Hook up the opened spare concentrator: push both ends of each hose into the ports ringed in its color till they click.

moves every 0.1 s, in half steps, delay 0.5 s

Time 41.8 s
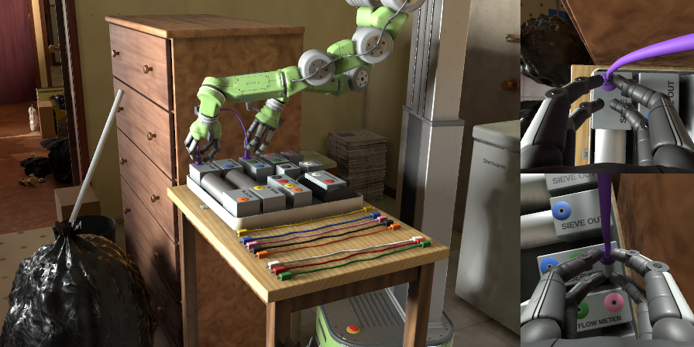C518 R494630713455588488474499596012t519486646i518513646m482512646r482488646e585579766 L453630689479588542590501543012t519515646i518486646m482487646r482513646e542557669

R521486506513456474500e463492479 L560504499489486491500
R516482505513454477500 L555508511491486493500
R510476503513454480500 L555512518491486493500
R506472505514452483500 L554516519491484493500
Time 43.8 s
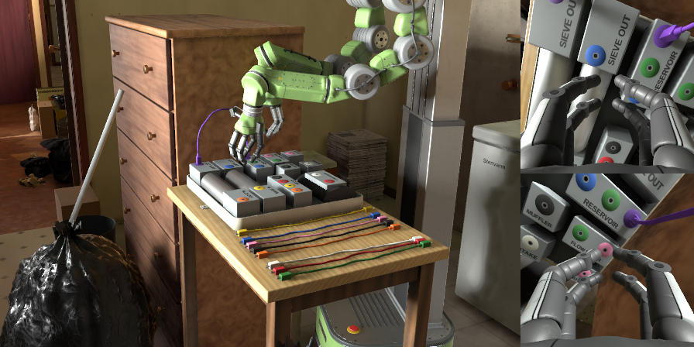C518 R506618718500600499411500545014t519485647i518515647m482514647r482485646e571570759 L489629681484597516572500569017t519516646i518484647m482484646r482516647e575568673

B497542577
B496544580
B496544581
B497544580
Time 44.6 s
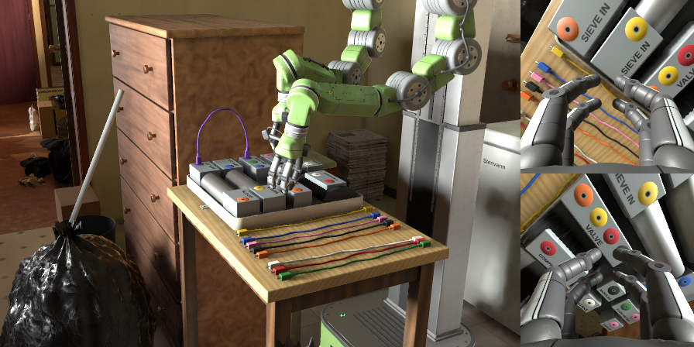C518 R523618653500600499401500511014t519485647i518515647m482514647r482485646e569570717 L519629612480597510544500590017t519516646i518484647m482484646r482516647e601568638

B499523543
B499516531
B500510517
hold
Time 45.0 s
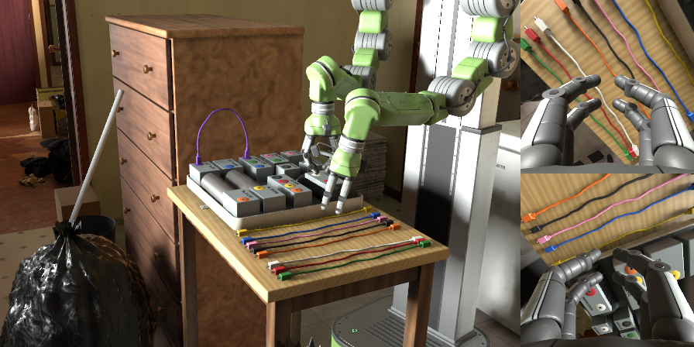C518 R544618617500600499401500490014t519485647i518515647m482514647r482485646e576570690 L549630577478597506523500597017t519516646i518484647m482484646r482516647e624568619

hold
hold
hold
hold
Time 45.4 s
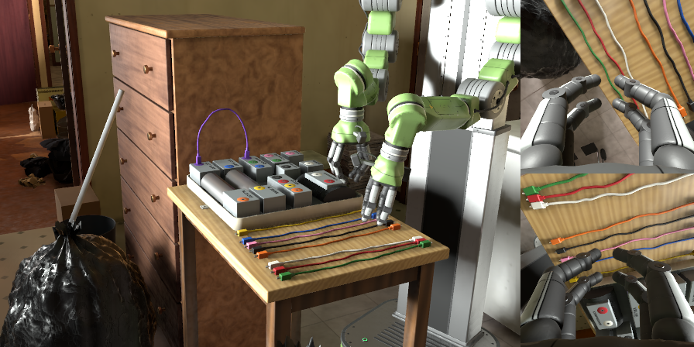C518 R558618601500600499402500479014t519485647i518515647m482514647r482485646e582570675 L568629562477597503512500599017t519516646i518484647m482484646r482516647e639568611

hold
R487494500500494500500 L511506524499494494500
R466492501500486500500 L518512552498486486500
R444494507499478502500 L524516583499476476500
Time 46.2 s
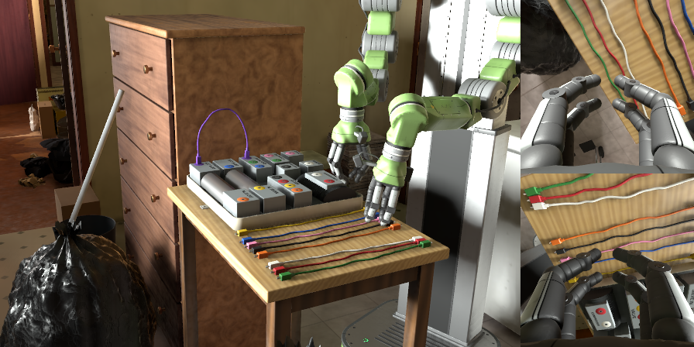C518 R556617601500600499403500476014t519485647i518515647m482514647r482485646e582570673 L569630565480598502509500600017t519516646i518484647m482484646r482516647e641568611

R431510520497466500500 L528508613508468463500
R433502511497470500500 L533516613510472467500
R433494501497474498500 L539524609511474470500
R436484490497478498500 L542534602512476471500
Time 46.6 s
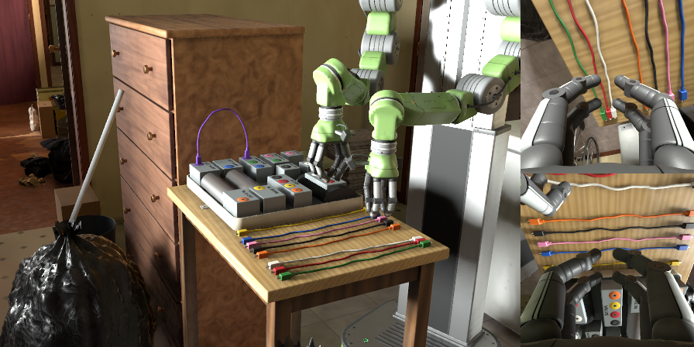C518 R543618604501600499410501457014t519485647i518515647m482514647r482485646e578570671 L575633585503600500489500599017t519516646i518484647m482484646r482516647e643566618

R440480486496482499500e474486482 L539540592514480473500e483504509
R460484489497490500500 L526540561514488473500
R482492494500496500500 L512534530513494477500
L501518508508496486500
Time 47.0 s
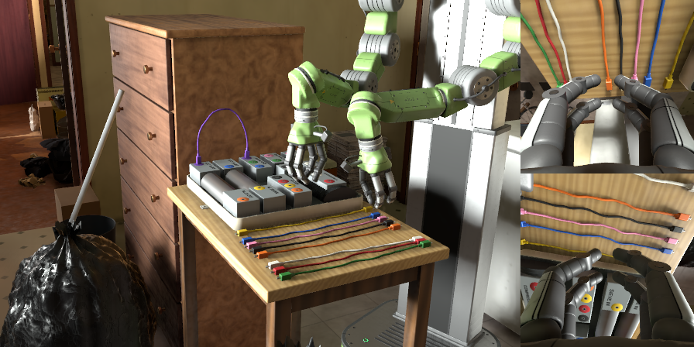C518 R528619606503600497422500438014t519485647i518515647m482514647r482485646e572571670 L581636608526596508468501595017t519516646i518484647m482484646r482516647e639561621

hold
hold
hold
hold
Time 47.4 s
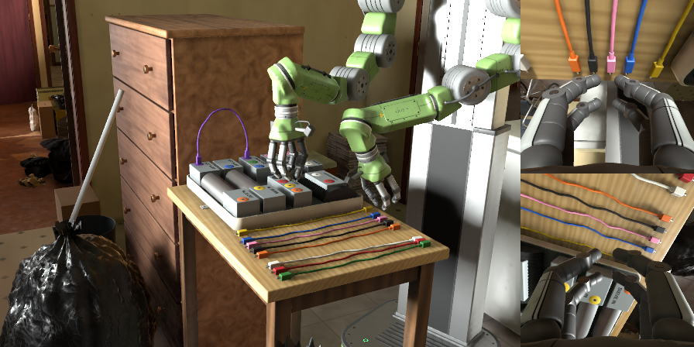C518 R518616604505600496429500430014t519485647i518515647m482514647r482485646e564568666 L588643623542589519458501591017t519516646i518484647m482484646r482516647e635561623

hold
R500498500 L501500498
hold
hold
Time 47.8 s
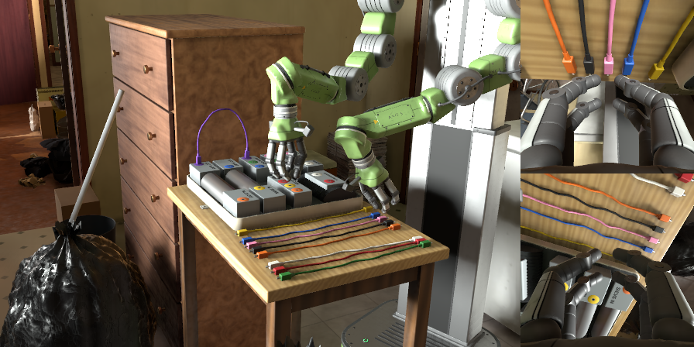C518 R518616604505600496429500430014t519485647i518515647m482514647r482485646e564568665 L588645624546586522456500590017t519516646i518484647m482484646r482516647e630561622

R503498500
hold
L502502501501502498500
L502512504506502489500
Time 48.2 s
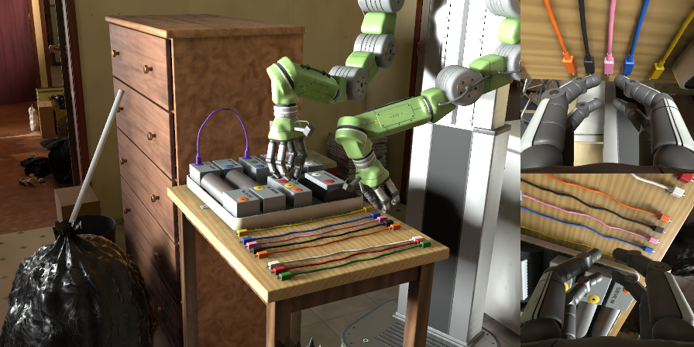C518 R518616604505600496429500430014t519485647i518515647m482514647r482485646e564567665 L588645624546586522456500590017t519516646i518484647m482484646r482516647e630562622

L501522508510502480500
L501524506508502483500
L500520503
L499512507
L500504513
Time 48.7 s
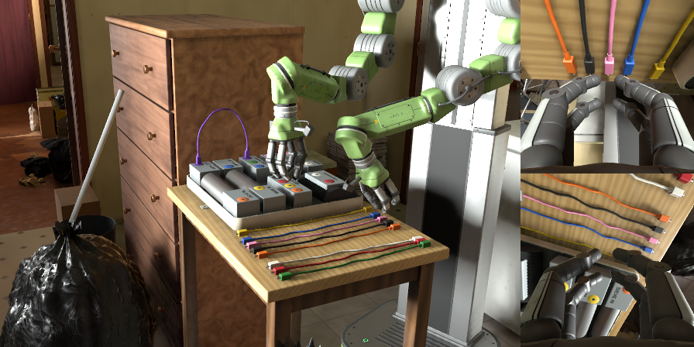C518 R518616604504600496429500430014t519485647i518515647m482514647r482485646e564567665 L588645624546586522457500590017t519516646i518484647m482484646r482516647e630562622

L495500519t500500501
L493498522
L490498523
L493500522
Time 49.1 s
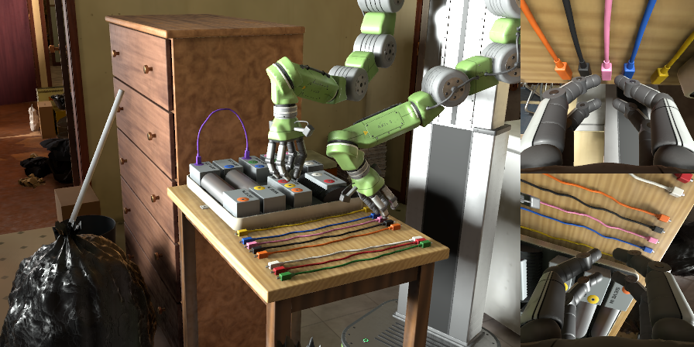C518 R518617603505600496429500430014t519485647i518515647m482514647r482485646e564567665 L588650625555580526458500591017t519516646i518484647m482484646r482516647e621562621

L494500521
L494498518500498500500t500502500
Re498498499 L497492510499494502500e509512502
L502484501498488503500
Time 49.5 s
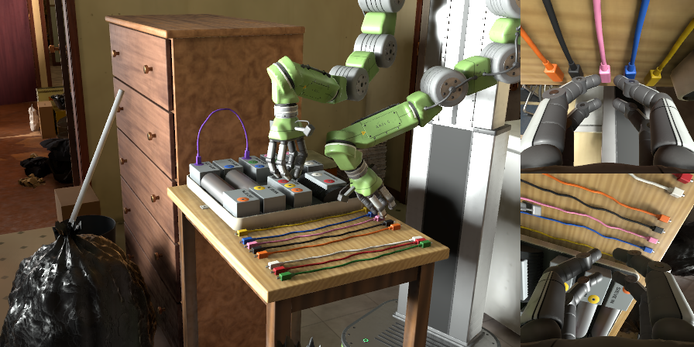C518 R518616604504600496429500430014t519485647i518515647m482514647r482485646e564567665 L587650628554580525458500591016t519516647i518484647m482484646r482516647e619562622

L508478493497474508500
L506476489495464509500
L507486491498472506500
L504494495499488502500
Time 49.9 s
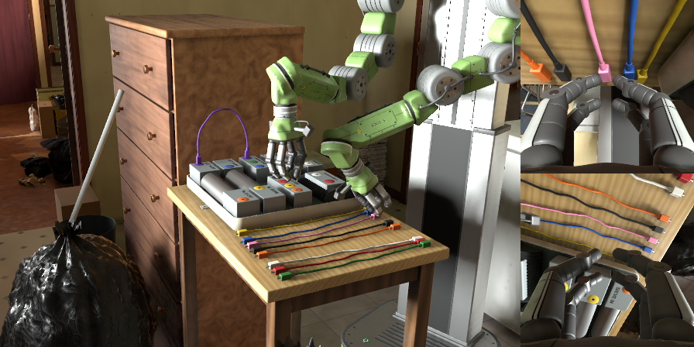C518 R518616603505600496429500430014t519485647i518515647m482514647r482485646e564567665 L585650632554580525458500591015t519515646i518484647m482484646r482516647e618561623

hold
L500500503
L500500503500500500500
hold
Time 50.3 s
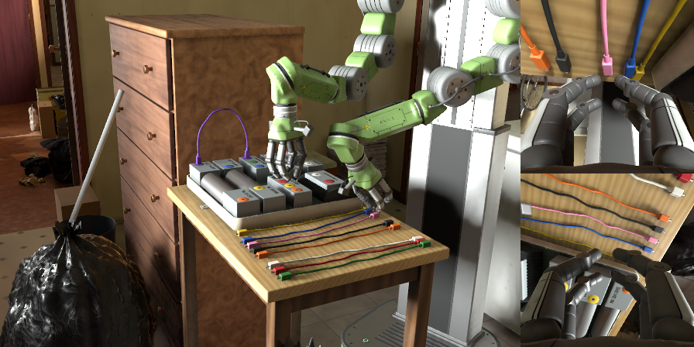C518 R518616604505600496429500430014t519485647i518515647m482514647r482485646e564567665 L585646632546583531444500583017t519516647i518484647m482484646r482516647e626562622

Re500488500 L502504501501500498500e485492496
L498514499505502494500
L496522499505502494500
L496528499504502495500
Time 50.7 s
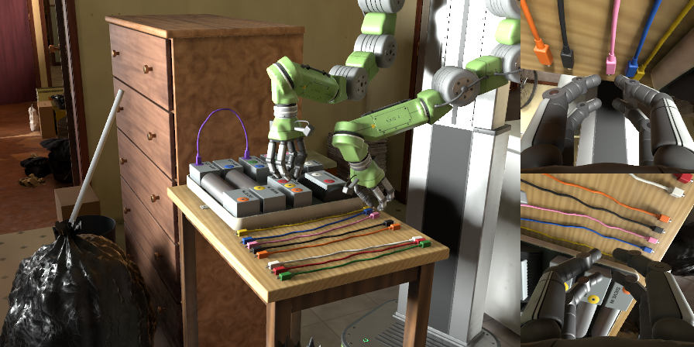C518 R518616603504600496429500430014t519485647i518515647m482514647r482485646e564567665 L585646631544583533439500579017t519516647i518484647m482484646r482516647e627562622

L497526500
L500518500
L503510502
hold
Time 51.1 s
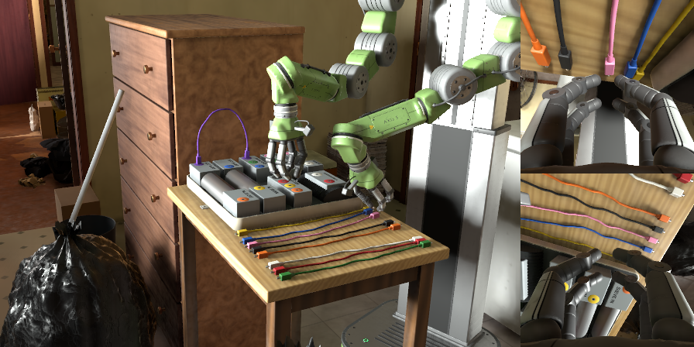C518 R518616603504600496429500430014t519485647i518515647m482514647r482485646e564566665 L585647631546582535440500580017t519516647i518484647m482484646r482516647e624561621

hold
Li500501500
hold
Lt500495500i500505500m500504500r500495500
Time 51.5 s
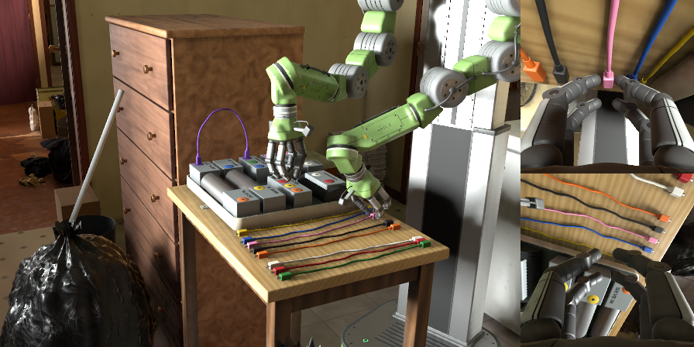C518 R518616603505600496429500430014t519485647i518515647m482514647r482485646e564566665 L584652631548580536440500580017t519516647i518484647m482484646r482516647e620563620

R502500501 L504502501
R500500500 L506502502m500504500r500495500
R500500500 Lt500499499i500502499m500501499r500498499
R500500500 L506502505t500493497i500511495m500509496r500490495
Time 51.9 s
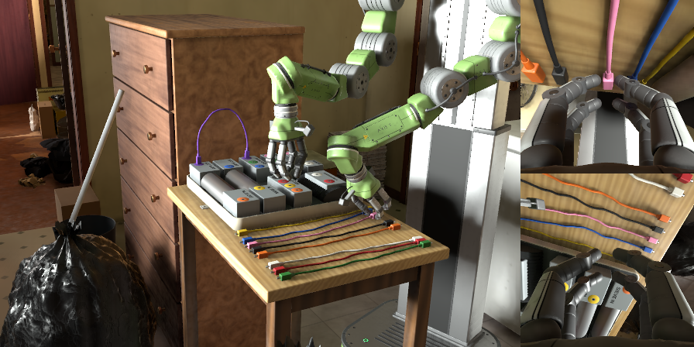C518 R518616604504600496429500430014t519485647i518515647m482514647r482485646e564566665 L584652631548581535440500580017t519516646i518484647m482484646r482516647e620563620

Lt500486493i500520490m500518491r500482490
R498502499502494501500 L505492504498500503500t500482492i500526488m500522489r500478488
R495506496500482503500e495496493 L504476501493502509500t500483492i500525488e541512509
R489514494502468504500 L504458501488504519500t500489495i500517493m500510495r500489495e566508516
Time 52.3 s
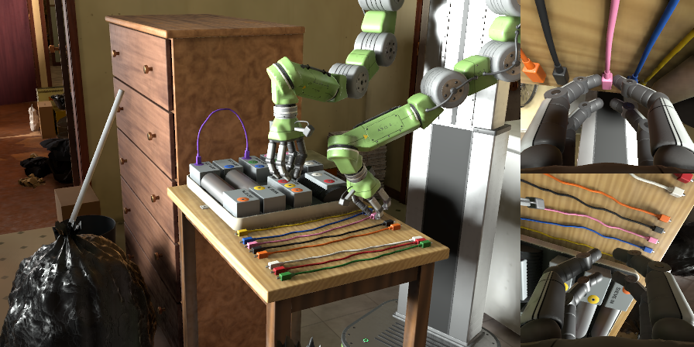C518 R518617603504600496429500430014t519485647i518515647m482514647r482485646e564566665 L584652631547581535440500580012t518513647i518485647m482488646r482511647e620563620

R482520494502456507500e486506482 L508442503482504526500t500491496i500515494m500508497r500492497e584496520
R477526490504448508500e485508480 L509432505479504530500t500489495i500517493m500510495r500490495e591486521
R475530490504446508500e491504488 L510432503478506531500t500487494i500520491m500513494r500487494e590490518
R475530490504446508500 L509434505478506531500t500485493i500522490m500516492r500484492
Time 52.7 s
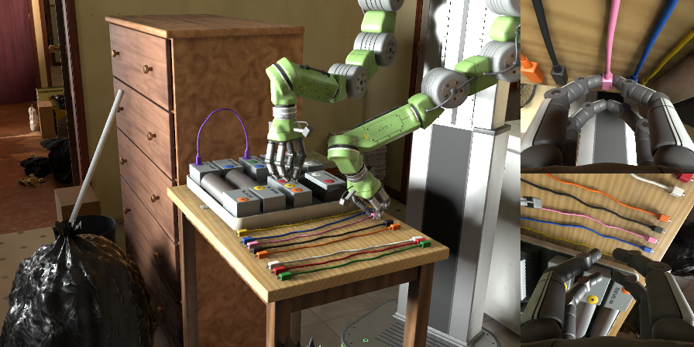C518 R517617603504600496430500429014t519485647i518515647m482514647r482485646e564566664 L584652632547581535440500580008t518512646i518487646m482494643r482505643e621563621

R477530490501446508500 L509438505481506531500t500483492i500524488m500518490r500482490
R480530487500446510500 L508442503482506529500
R485528483500446510500 L508446503483506528500i500524488
R489528479500446510500 L508452503483506525500
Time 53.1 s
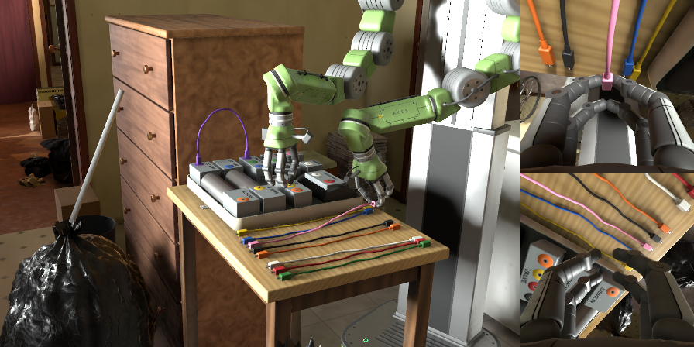C518 R513621602502600499453500412014t519485647i518515647m482514647r482485646e561566662 L585642632533591524442500582009t518512646i518487646m482494644r482505644e638563625

R494528472499446512500e499500494 L508456503484506523500e552502498
R499532466496448515500e504498495 L506462502485506522500e545512495
R506534457495448516500e508496496 L506466502490504520500t500486494i500521491m500514493r500486493e541512494
R509540459494456513500 L506474502492502514500t500488494i500518492m500512494r500488494
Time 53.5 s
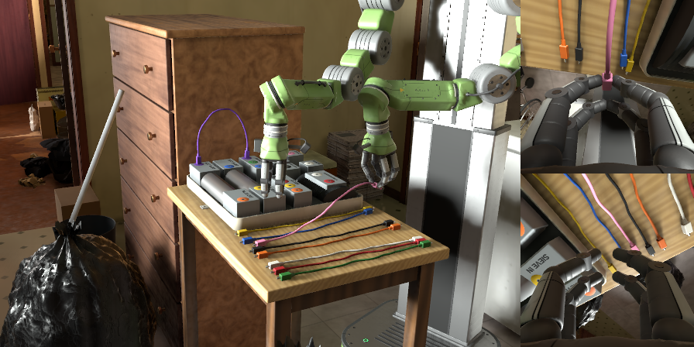C518 R508628599496600500489500401014t519485647i518515647m482514647r482485646e559566659 L586630632513599509446499584008t518511646i518487646m482494643r482505643e655561627

R508546473495472509500 L504484501495502509500t500493497i500510496m500504498r500496498
R507542488496486505500
hold
R502504501 Li500511496m500505498
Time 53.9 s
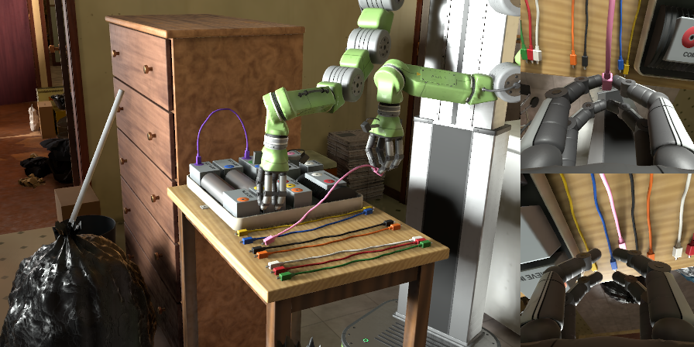C518 R506634593489599497527500404014t519485647i518515647m482514647r482485646e560566656 L586620632495600497450500586008t518511646i518487646m482494643r482505643e666561627

R502498501
hold
R502504501 L502498501
R503516502
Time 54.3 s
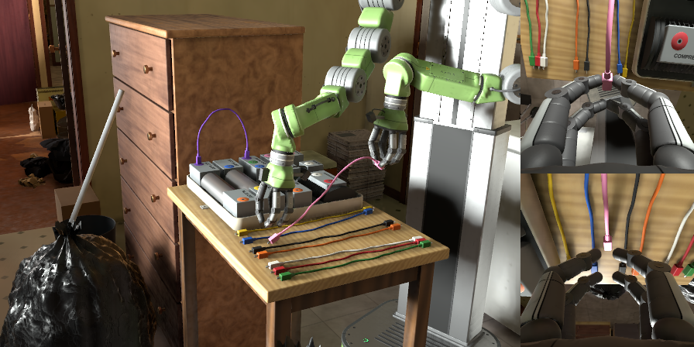C518 R507643587484598492548500412014t519485647i518515647m482514647r482485646e561567654 L587617632488599494451499587009t518512646i518487646m482493644r482505644e671561626

R506524502
R509526505499500502500
R511524506
R509520507
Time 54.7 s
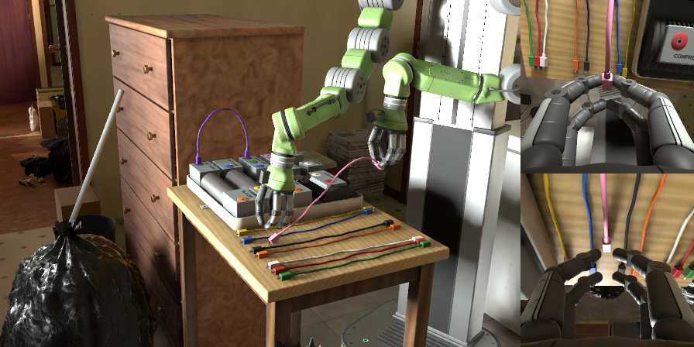C518 R507644587484598491548500412014t519485647i518515647m482514647r482485646e561567655 L587617632488599494451500587009t518512646i518487646m482493644r482505644e671561626

R508510503
hold
R502500501
hold
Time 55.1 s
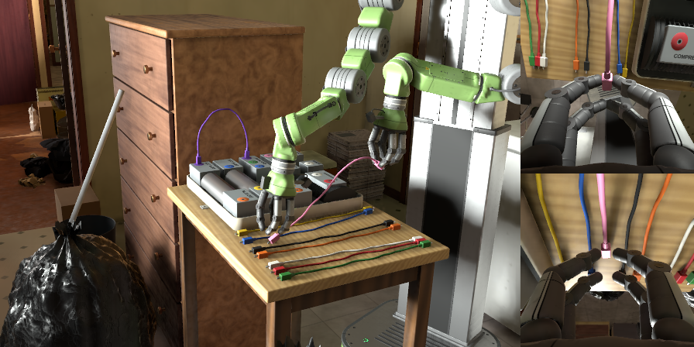C518 R508648587484598491548500412014t519485647i518515647m482514647r482485646e561568654 L587617632488599494451500587009t518512646i518487646m482493644r482505644e670561626

hold
hold
hold
R500498503
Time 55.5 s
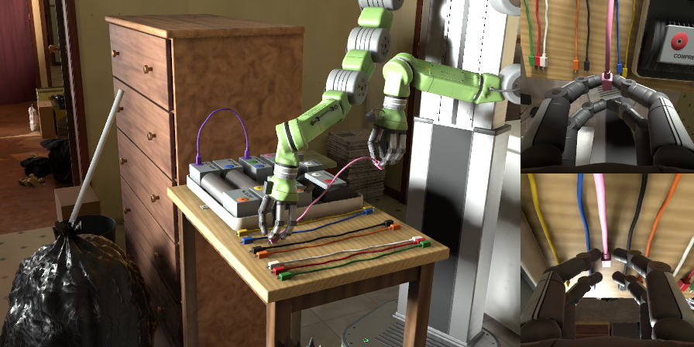C518 R509651588483598490548500412014t519485647i518515647m482514647r482485646e562569655 L587617632488599494451500587009t518512646i518487646m482493644r482505644e670561626

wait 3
Rt500505500i500495500m500495500r500505500
hold
Rt500505500i500495500m500495500
Rm500494500r500505500
Rt500500499i500500499m500494500r500505500
Rr500505500
Rt500504499i500495498m500496498r500503499
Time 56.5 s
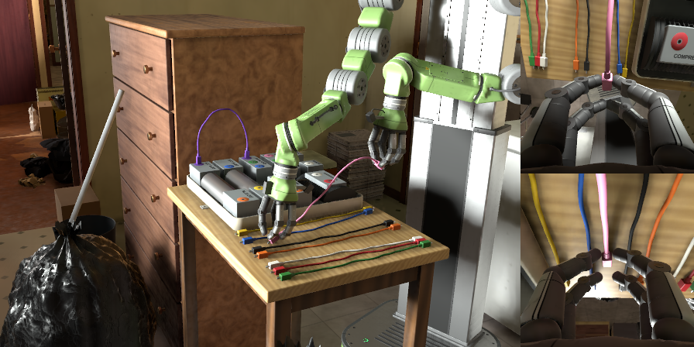C518 R509651588483598491548500412013t519486647i518514647m482514647r482486647e562569655 L587617632488599494451500587009t518512646i518487646m482493644r482505644e670561626

Rt500509497i500488496m500491495r500509495
Rt500510497i500486495m500488494r500511494
hold
R499486504501502498500 L502508501500500497500
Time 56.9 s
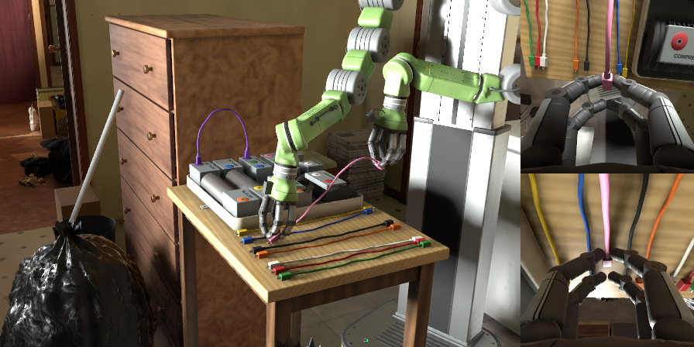C518 R509651588483598491548500412007t519489647i518512647m482507647r482492647e562569655 L587617632488599494451500587009t518512646i518487646m482493644r482505644e670561626

R497466510502504497500i500487495 L500526500502500494500
R493440515503506492500 L499548502506500489500
R490418523506508489500t500510496i500486494m500488494r500512495 L497566500510502485500
R486404524507508488500t500512494i500483492m500485492r500514493 L497576500509502482500t500492497i500513495m500506497r500494497
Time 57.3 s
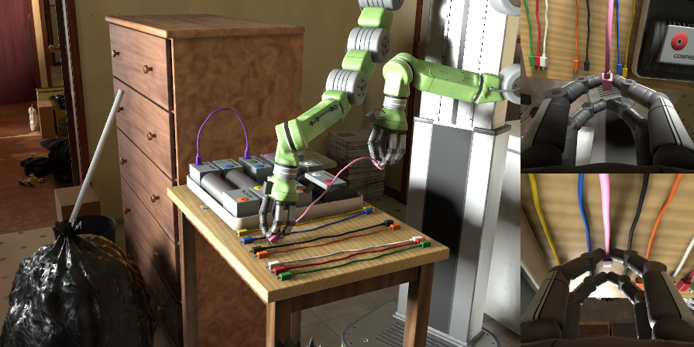C518 R509651588483598491548500412004t519491646i518510646m482505646r482494646e562569655 L587617632488599494451500587009t518512646i518487646m482493644r482505644e670561626

R487400526507508488500t500513494i500481491m500483491r500517492 L498580499509502482500t500490496i500515494m500509496r500491496
R487400526506508487500t500515493i500478489m500480489r500519490 L498582499509502482500t500488495i500518492m500511495r500489495
R487400526507508485500t500516491i500476487m500478487r500522488 L498584499511500483500t500486494i500520491m500514494r500487494
R487412523507508488500t500518491i500474486m500476486r500524487 L497578500510500485500t500485493i500522489m500516492r500485492
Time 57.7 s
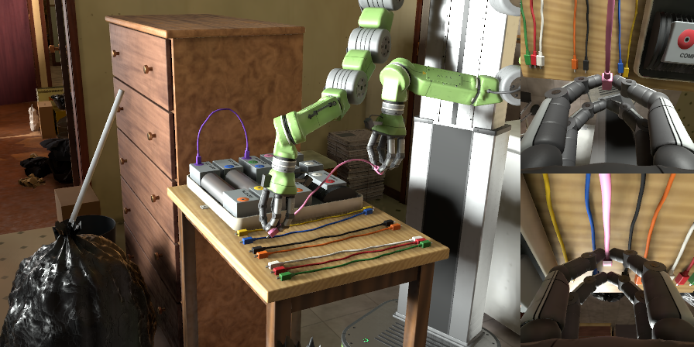C518 R509645589485599492546500411003t519491647i518510647m482505646r482494646e562568656 L587622632492600496451500587009t518512646i518487646m482493644r482505644e668562627

R492438517505506491500 L498564499506500489500t500483491i500525487m500518490r500482490
R497466510t500518491 L500542500504502495500t500484492
Rt500515492i500477488m500479488r500520489
Rt500510496i500485494m500487494r500512494 L502502501t500486494i500521490m500514493r500486493
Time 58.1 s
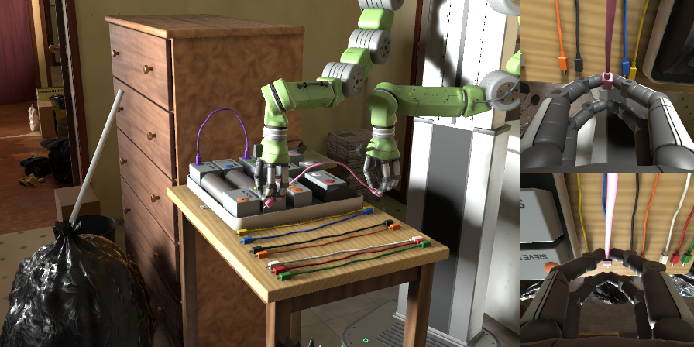C518 R506626594493600497541500409003t519492646i518510646m482505646r482494646e559563657 L586638632506600503452500588009t518512646i518487646m482493644r482505644e659566627

Rt500508496i500487495m500489495r500510495 Lt500492497i500513495m500506497r500493497
Lt500494497i500511496m500504498r500496498
Lt500493497
R502498501t500509496 Lt500494498i500508497m500504499r500497499
